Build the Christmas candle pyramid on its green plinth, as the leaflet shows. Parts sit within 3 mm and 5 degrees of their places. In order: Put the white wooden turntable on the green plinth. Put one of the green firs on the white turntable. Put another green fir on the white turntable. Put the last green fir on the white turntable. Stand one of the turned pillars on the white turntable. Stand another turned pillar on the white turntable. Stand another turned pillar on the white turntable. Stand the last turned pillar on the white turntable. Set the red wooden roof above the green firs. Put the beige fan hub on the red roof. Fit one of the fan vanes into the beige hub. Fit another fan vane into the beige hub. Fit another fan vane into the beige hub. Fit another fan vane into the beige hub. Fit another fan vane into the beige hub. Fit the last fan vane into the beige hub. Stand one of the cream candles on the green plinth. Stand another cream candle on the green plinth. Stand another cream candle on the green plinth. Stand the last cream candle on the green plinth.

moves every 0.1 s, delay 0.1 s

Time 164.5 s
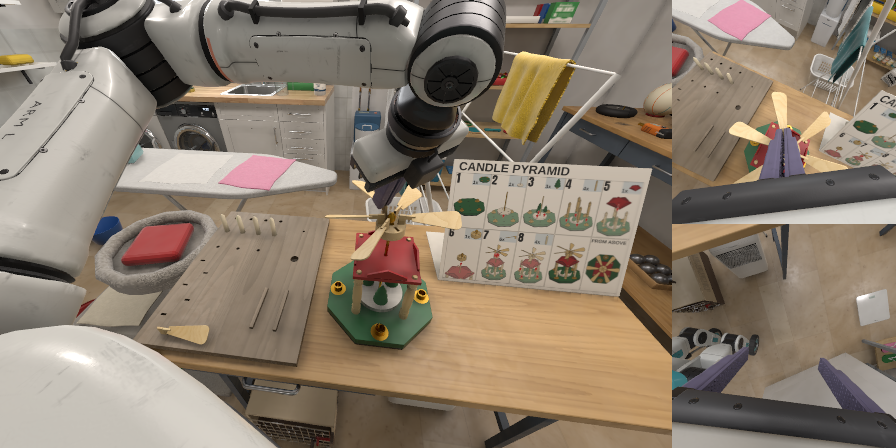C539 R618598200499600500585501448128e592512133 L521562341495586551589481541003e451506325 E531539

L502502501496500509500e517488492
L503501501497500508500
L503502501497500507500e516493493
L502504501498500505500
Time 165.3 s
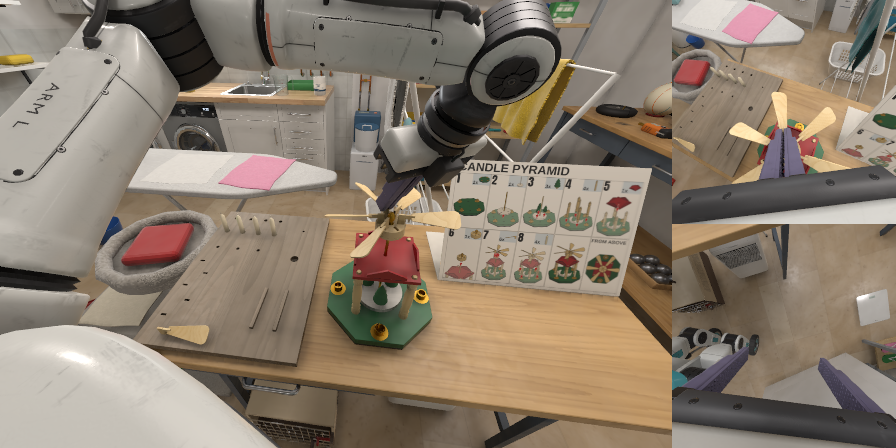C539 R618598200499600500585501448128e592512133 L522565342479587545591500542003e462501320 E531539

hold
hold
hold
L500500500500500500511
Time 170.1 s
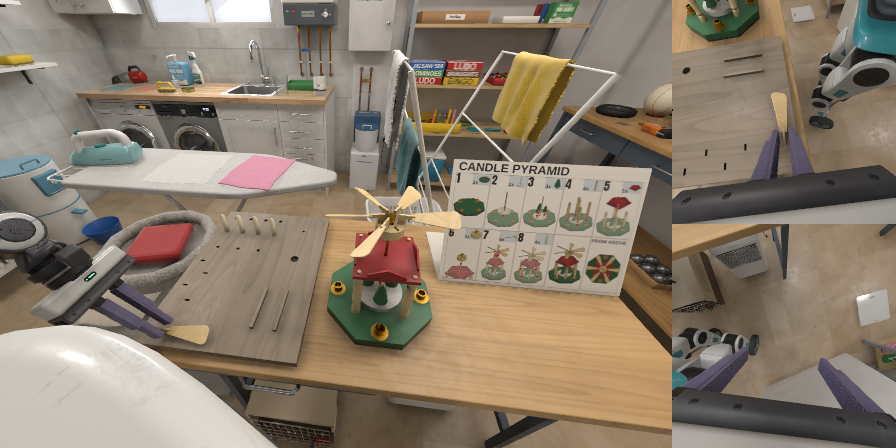C539 R618598200499600500585501448128e592512133 L415619312548588494488500401017e373559241 E531539

L500500500
hold
hold
hold
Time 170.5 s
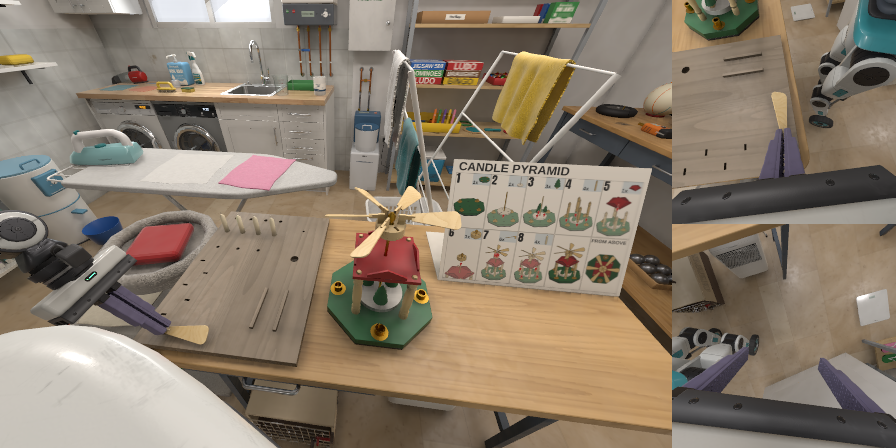C539 R618598200499600500585501448128e592512133 L415619312547588494488500401003e373559241 E531539

hold
L501490500
L502478500e499497501
L508465501501503500500e498496507
L517455502501507499500e496494515
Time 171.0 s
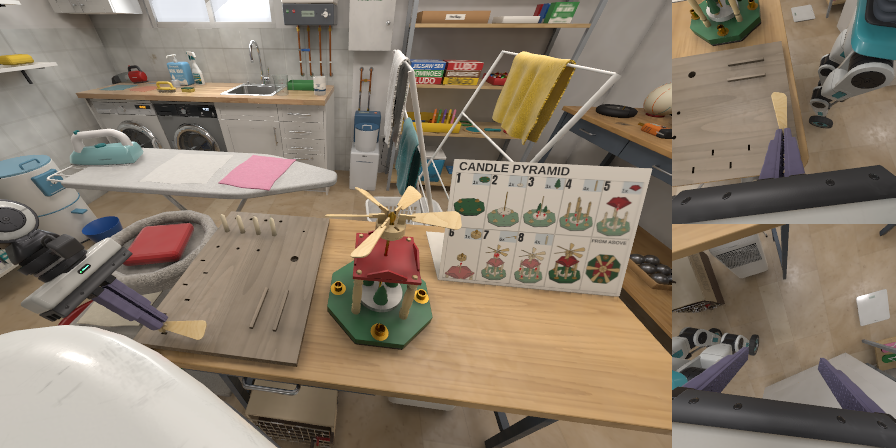C539 R618598200499600500585501448128e592512133 L415613312547588495488500401003e372558241 E531539

L526451503502510499500e495491523
L534450504503513499500e496493534
L541452505503514498500
L545455506503515497500
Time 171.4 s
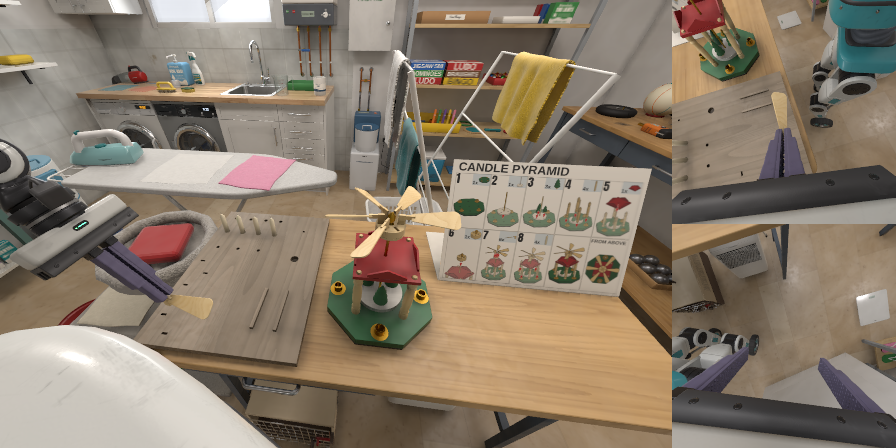C539 R618598200499600500585501448128e592512133 L428591314546588491472505404003e371556251 E531539

L548458506503516497500
L551461507503516497500
L554464508503517496500
L555467509504517495500
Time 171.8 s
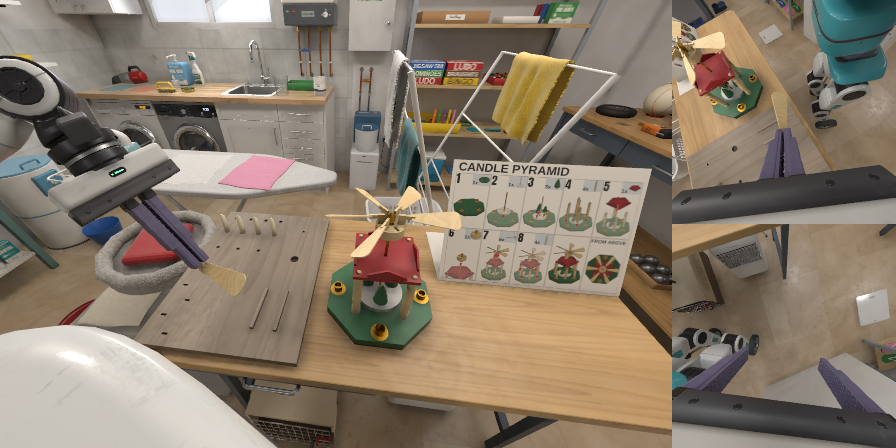C539 R618598200499600500585501448128e592512133 L449573317546587484450510414003e372548274 E531539

L555470509503517495500
L557472508503516495500
L558475508503516495500
L559478509503516495500
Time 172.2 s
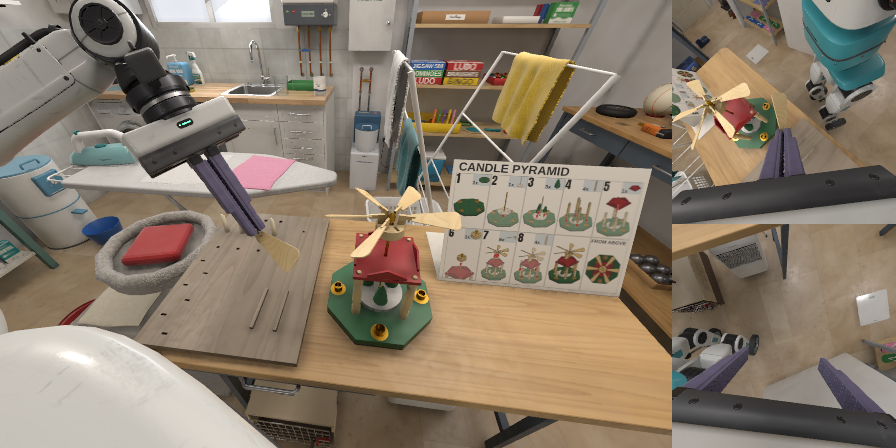C539 R618598200499600500585501448128e592512133 L474560320546586476430517430003e383537299 E531539

L560481510502515495500e545475540
L560485510502514496500
L561489511502513496500
L561495510501512495500
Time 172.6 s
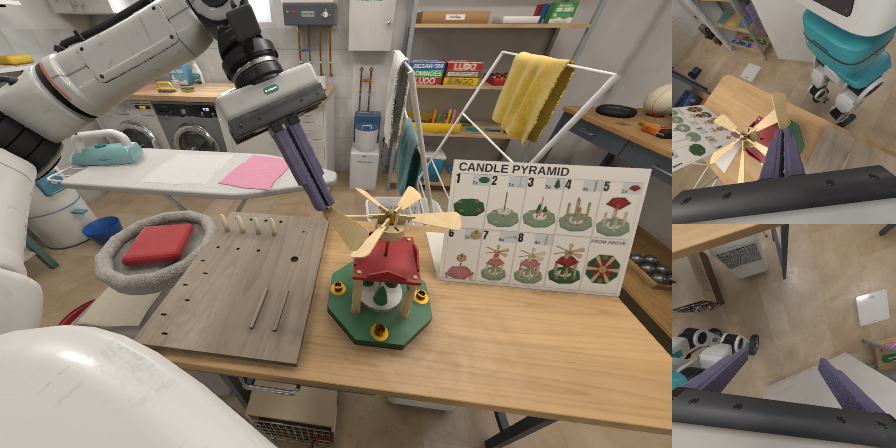C539 R618599200499600500585500448128e592512133 L500552324543584467417523449003e404526318 E531539

L557503510501509496500e549492519
L549511509501505497500e541495513
L533516507501502498500
L517518504
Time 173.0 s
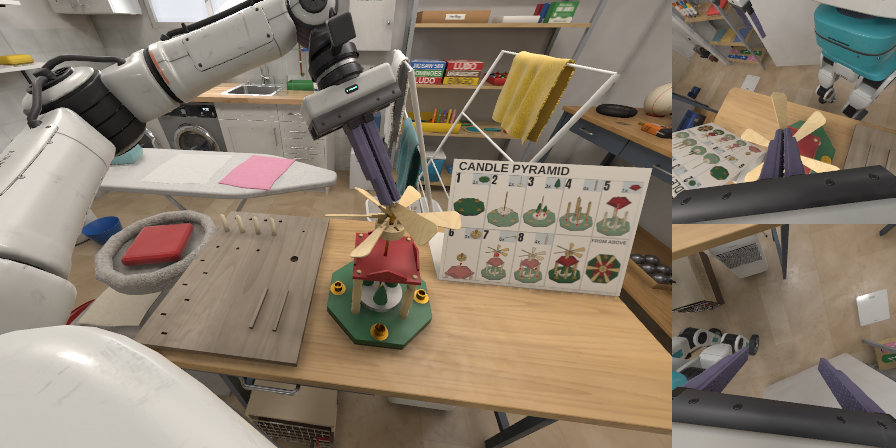C539 R618598200499600500585501448128e591512133 L523554328542582462412527460003e426522328 E531539

L506512503
hold
hold
hold
L499502500
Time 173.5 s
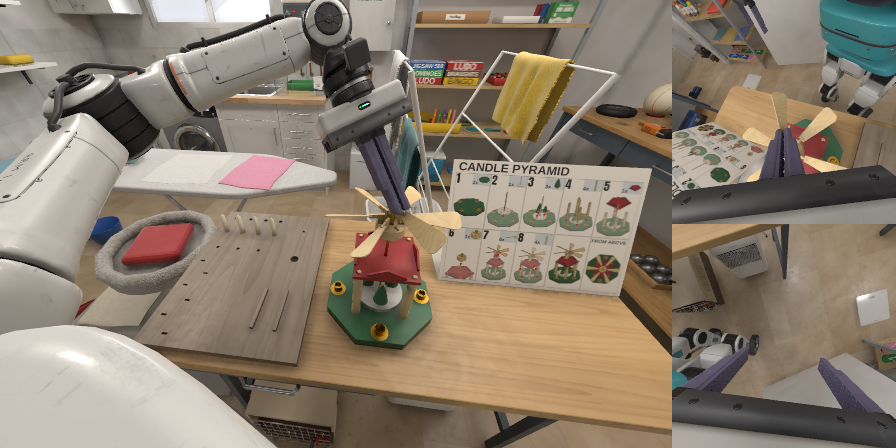C539 R618598200499600500585501448128e592512133 L526558329543582462413528460003e429524329 E531539

L500504500499499501500
L500504501498498502500
L500504501
L500505500
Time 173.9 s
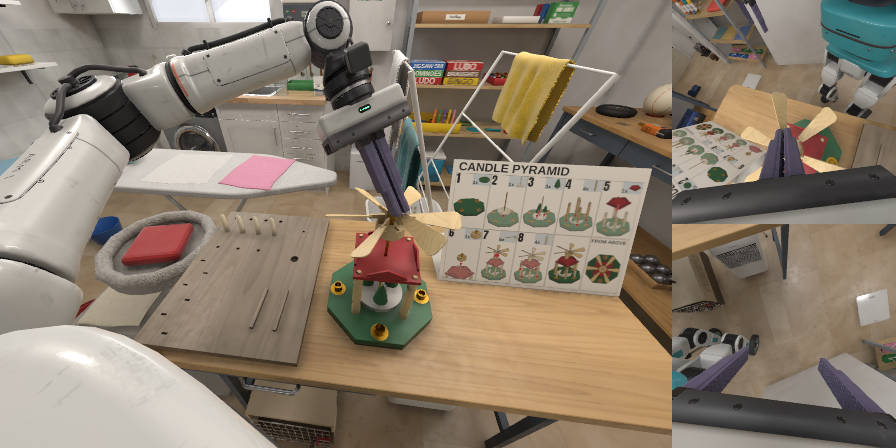C539 R618598200499600500585501448128e592512133 L526560329543582462413526458003e430524329 E531539

L500505499
L499504499
L499504500
L499503500499500502500
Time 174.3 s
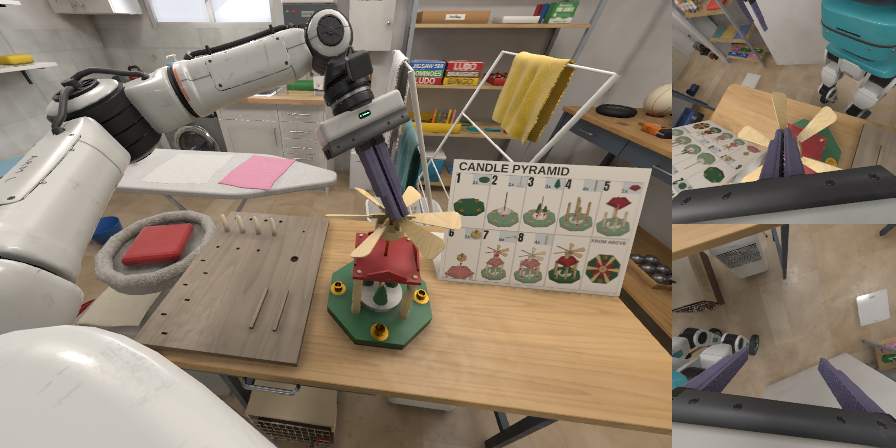C539 R618598200499600500585501448128e592512133 L526562329542582462413525458003e429525329 E531539

L501501500497500506500
L503501501496501509500
L504502502496501509500
L503503501496500509500
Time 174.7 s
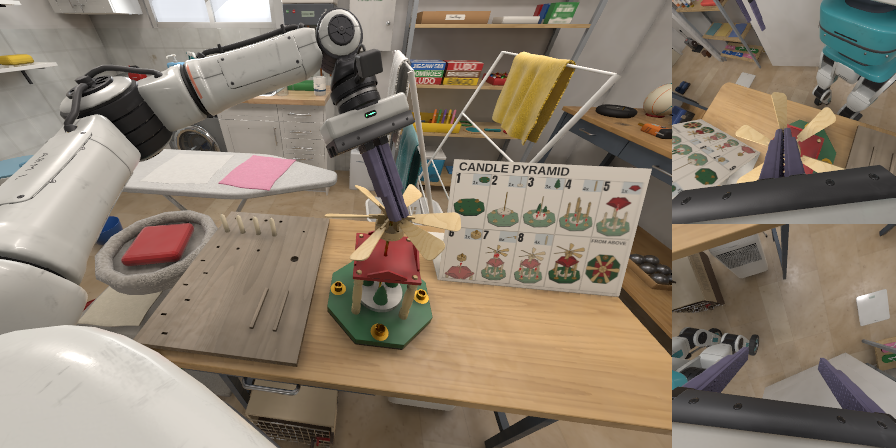C539 R618598200499600500585501448128e592512133 L527562329536583458411517458003e435524330 E531539

L502504501497500509500
L502503501497500509500
L502503501498500507500
L501504500500500504500
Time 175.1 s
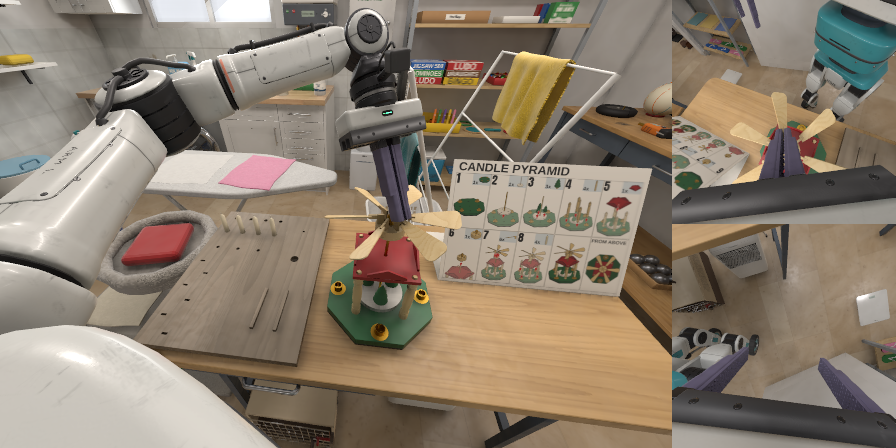C539 R618598200499600500585501448128e592512133 L528563329524585453410503457003e444523331 E531539

L500505500502500501500
L500505499502500500500
L500503499501500501500
hold
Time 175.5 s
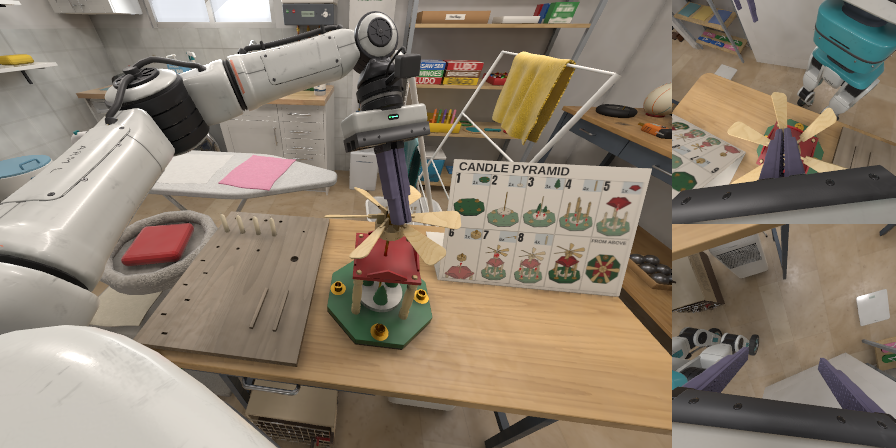C539 R618598200499600500585501448128e592512133 L528565329521586455409500458003e446523331 E531539

hold
hold
L500500500500500499511
Le499498500
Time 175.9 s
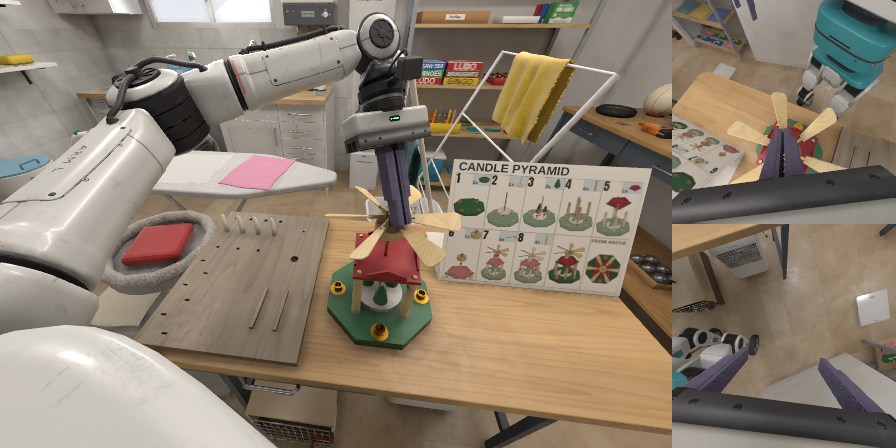C539 R618598200499600500585501448128e592512133 L528565329521587455409499458003e447522331 E531539

L500500500500500500500
hold
hold
hold
L498492504
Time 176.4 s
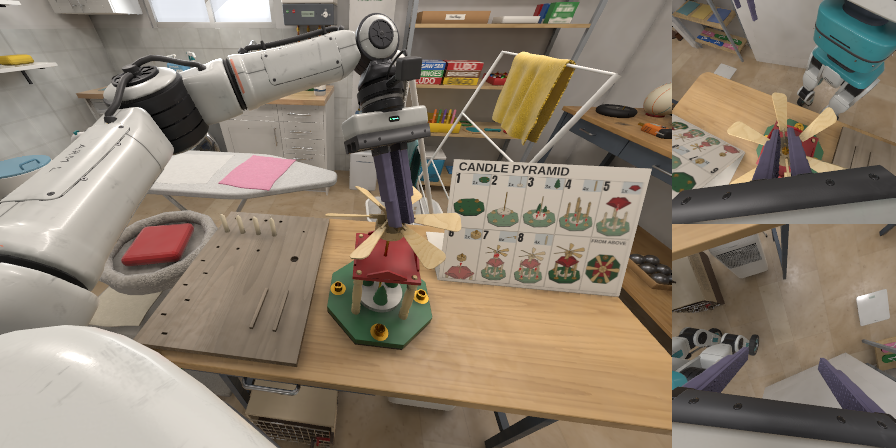C539 R618598200499600500585501448128e592512133 L528566329521587455409500458014e446522331 E531539

L496485508
L492482511500498500500
L485484513500495500500
L471489518499489500500e470496497
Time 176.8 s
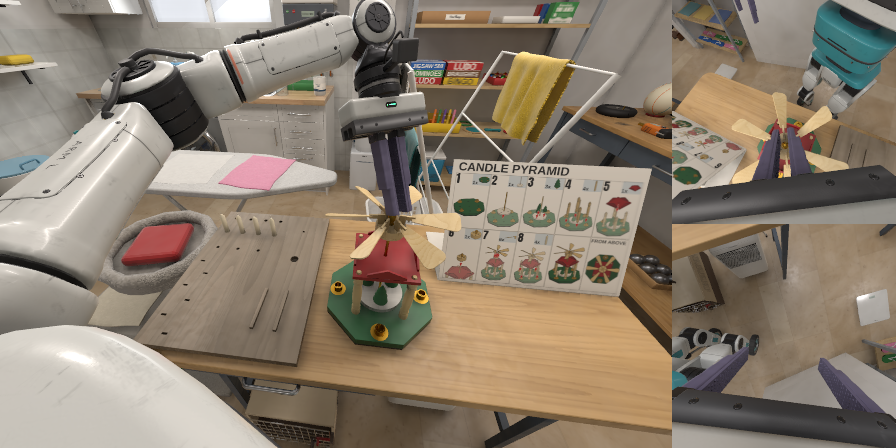C539 R618598200499600500585501448128e592512133 L526560332521587455410500457014e446520330 E531539

L458494522499484499500e453500495
L450500524498480499500e444507492
L447505524498478499514e441512487
L447509525498476498500e441516482
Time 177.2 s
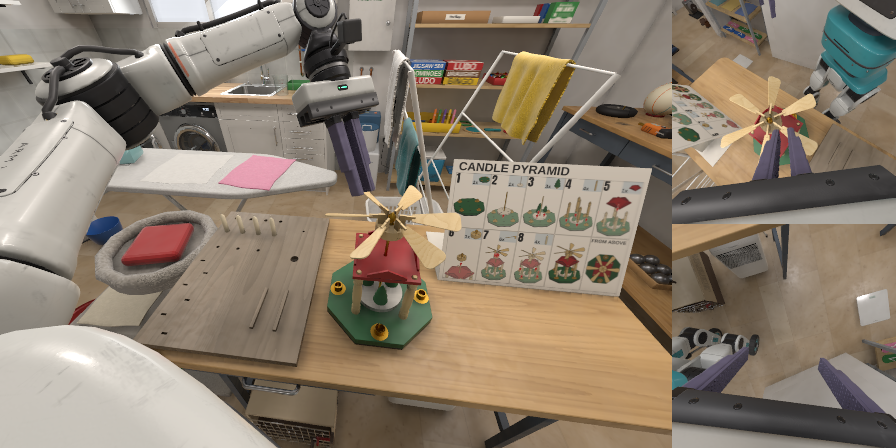C539 R618598200499600500585501448128e592512133 L509557341532586460422500437014e428521328 E531539

L447512525498474498500e445517478
L448515524499473499500e449517474
L448516524499472499500e453518471
L449518525499471498500
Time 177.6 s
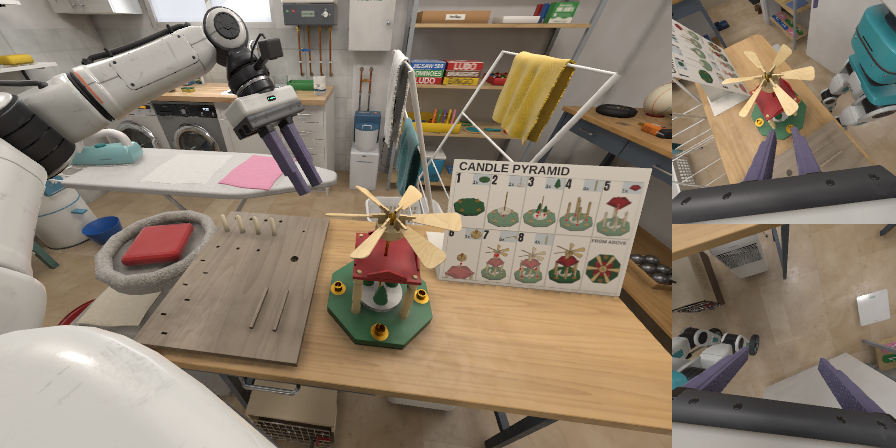C539 R618598200499600500585501448128e592512133 L486562352548584474452500412028e403528318 E531539

L449521525499471497500
L449523525500471497500
L449524525500471498500
L449525524500471498500
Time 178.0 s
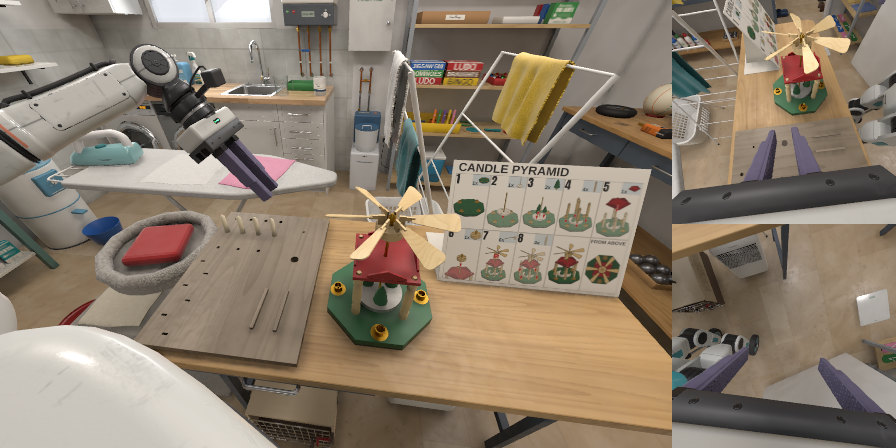C539 R618599200499600500585501448128e592512133 L463572363559581497496500400028e386537303 E531539

L449527525501472498500e481515468
L449529525501473498500e486516471
L450531524501474498500
L451532524501475499500
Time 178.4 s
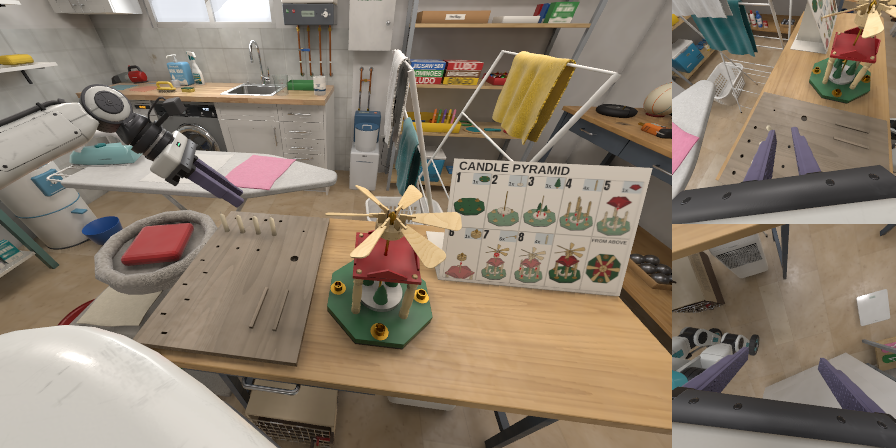C539 R618598200499600500585501448128e592512133 L441583374557579523538500407028e377543289 E531539

L452535523501476499500
L457535522502479499500
L462534520502483500500
L474528516501489500500
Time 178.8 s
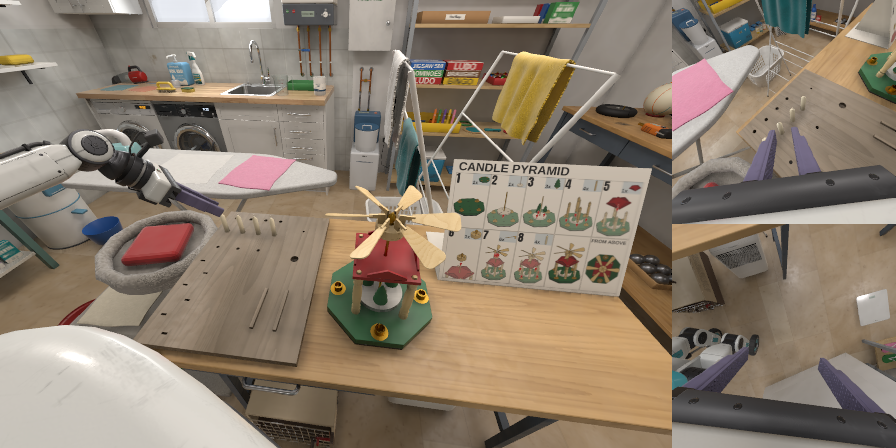C539 R618598200499600500585501448128e592512133 L420598384547577543568500426028e374545281 E531539

L487520512500494500500
L495511506
hold
L500500500
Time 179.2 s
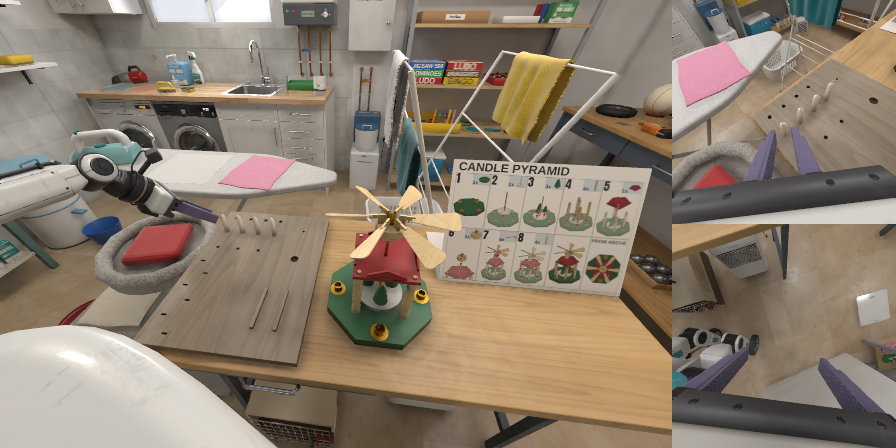C539 R618598200499600500585501448128e592512133 L412608389542577548576500434028e374545283 E531539

hold
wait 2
L501500500
L502500500
hold
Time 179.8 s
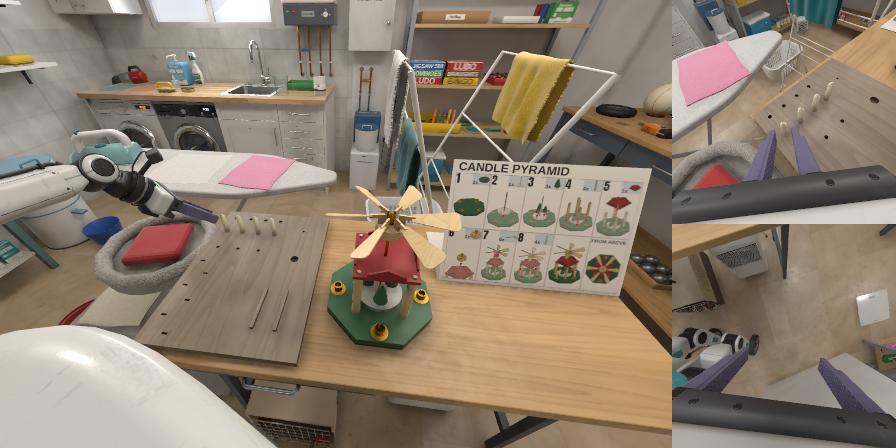C539 R618598200499600500585501448128e592512133 L413608389542577549576500434028e374545283 E531539

hold
hold
L502506503
L506512507
L508515509
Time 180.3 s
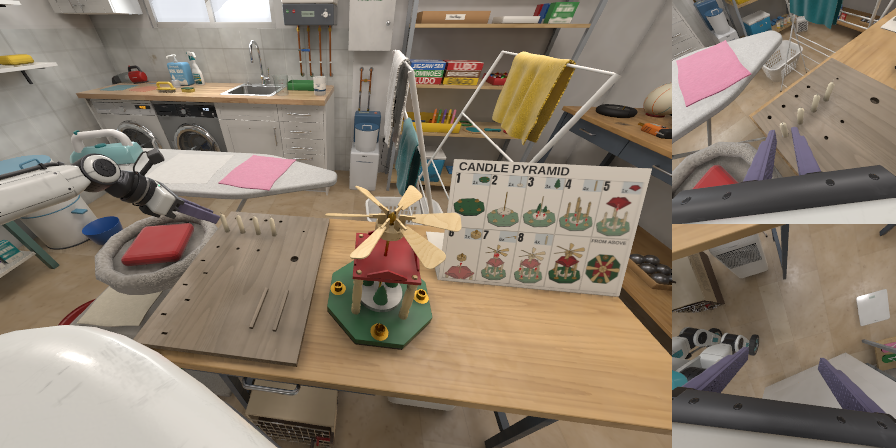C539 R618598200499600500585501448128e592512133 L413609390542577549576500434028e375545284 E531539

L509516510
L508515509
L507512508
L503507505
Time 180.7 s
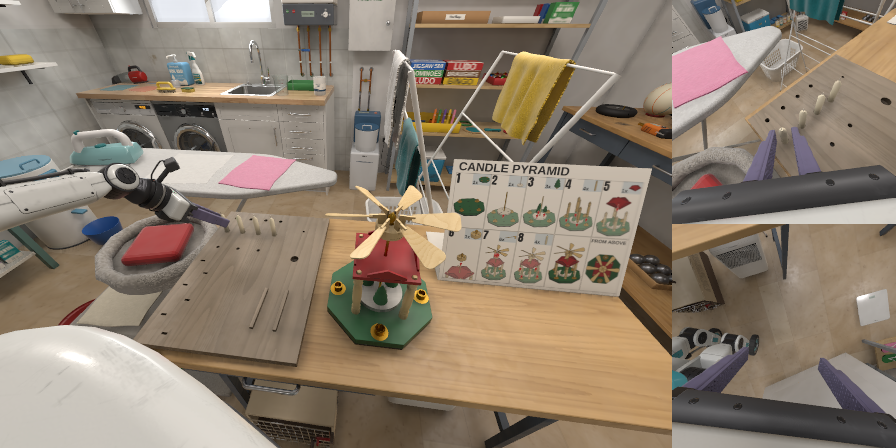C539 R618598200499600500585501448128e592512133 L417615394542577548575500434028e377543290 E531539

hold
L500500500
L500500499501500500472
L500500500
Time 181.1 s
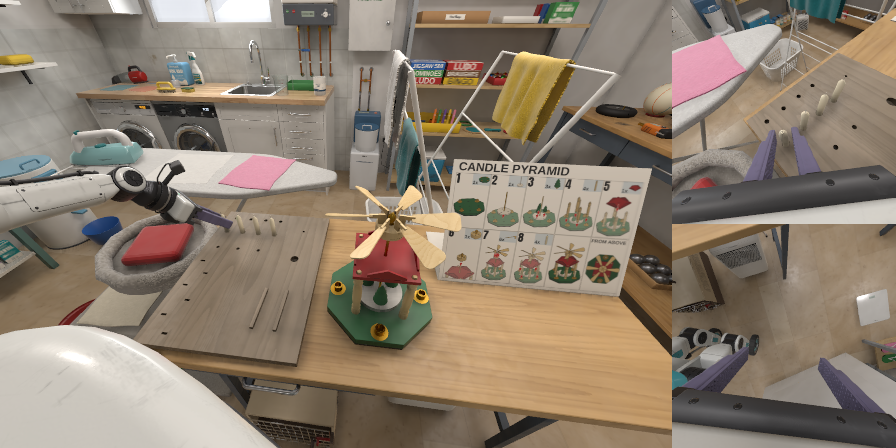C539 R618598200499600500585501448128e592512133 L418617395542577548575500434028e378543291 E531539

L500500500500500500500
hold
hold
hold
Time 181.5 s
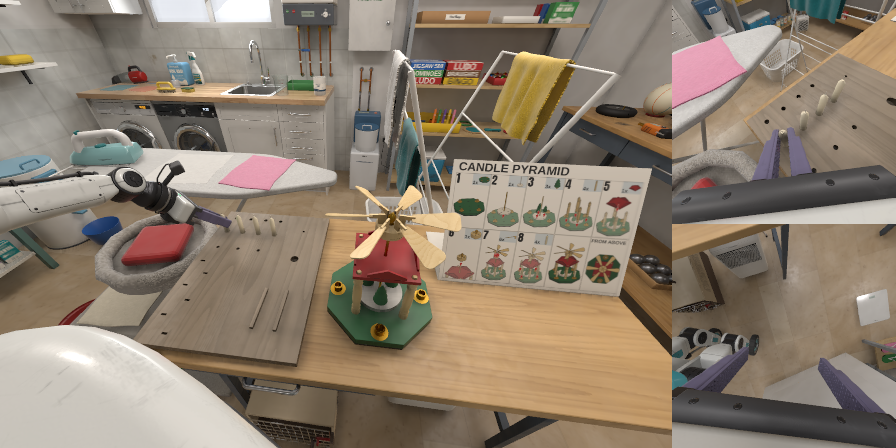C539 R618598200499600500585501448128e592512133 L418617395542576549575500434013e378543291 E531539

hold
hold
L500490500
L502479499
L509467499500498500500
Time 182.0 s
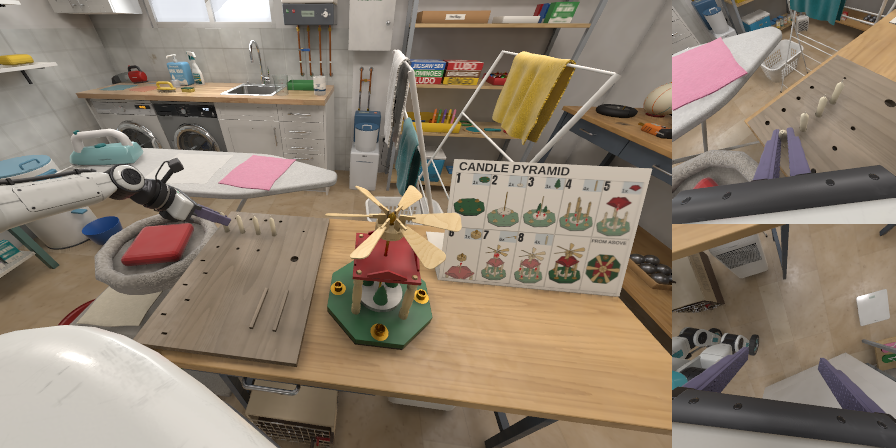C539 R618598200499600500585501448128e592512133 L418614395542576549576500434012e378543290 E531539

L517458498500497500500
L525451496500495500500e498503494
L531448494500494500500
L534448492500493499500
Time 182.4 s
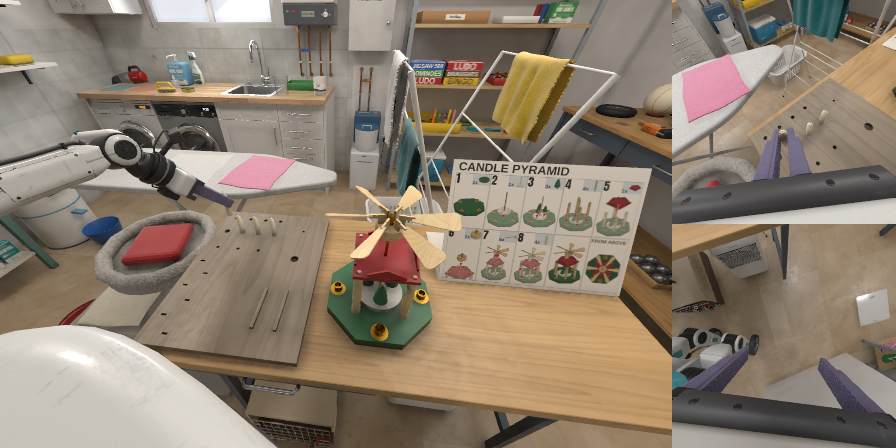C539 R618598200499600500585501448128e592512133 L427595393539576552579501439012e376544287 E531539

L537451489499492499500
L539453486499491499500
L541454484500491500500
L542457482500491500500
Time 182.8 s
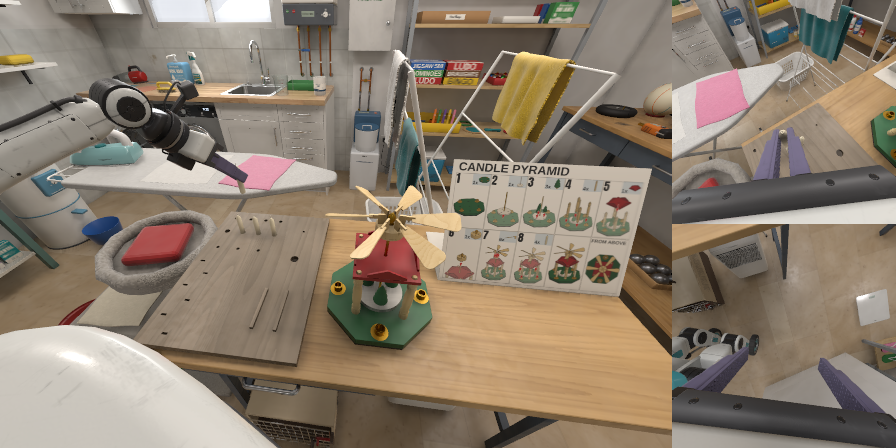C539 R618598200499600500585501448128e592512133 L443573388532576556587500450012e378542291 E531539

L543460481499491499500
L545463479499490499500
L546466476500490500500
L547469474500490500500e532474532
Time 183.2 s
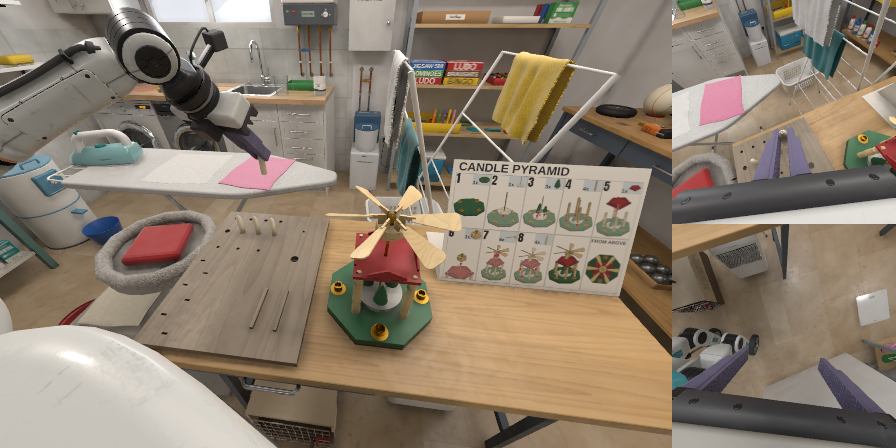C539 R618598200499600500585501448128e592512133 L462556379524576560593500463012e385536302 E531539

L547472472500489500500e538468531
L548475470500489500500e544465529
L550479469499489499500
L550483468499489499500
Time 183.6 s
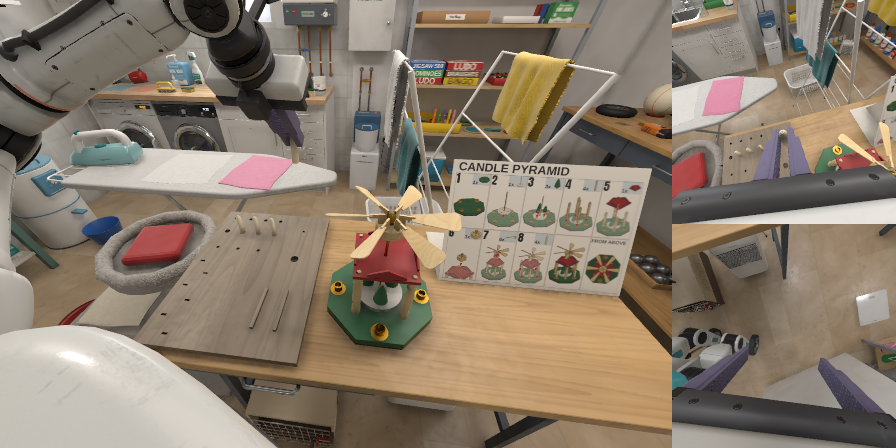C539 R618598200499600500585500448128e592512133 L483544366513576564598501479012e402523316 E531539

L551487466500490500500e559462513
L551492464500490500500e558452499
L551496463500490499500e558446486
L550501463500490499500e559451479
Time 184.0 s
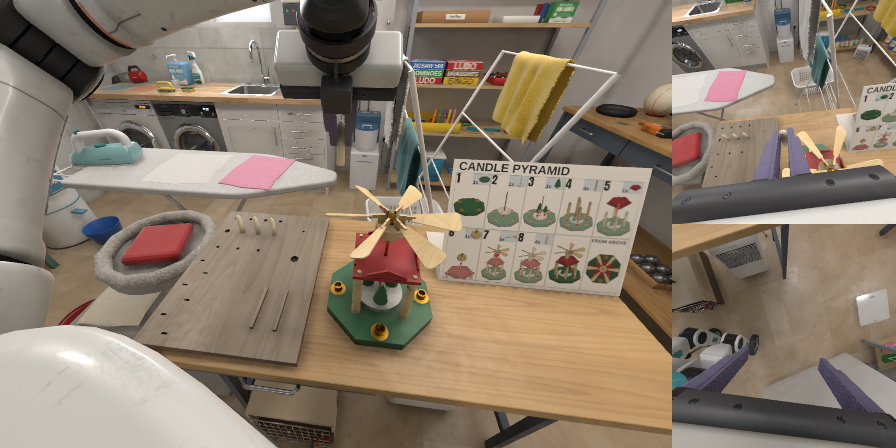C539 R618598200499600500585500448128e592512133 L505539351502576565600501496012e428505322 E531539

L549507463499490499500e563462476
L549514464499490499500e564475476
L548519465500490499500e565490479
L546527467500491499500e564503482
